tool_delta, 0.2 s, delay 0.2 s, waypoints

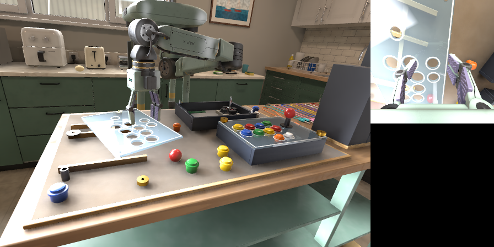R -114 230 598, 0 100 1, 77 -1 64, 70. Base. Camera 305, 3 38 93, 100 -8 0

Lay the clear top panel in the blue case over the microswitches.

R488554478501501415489 B499500500
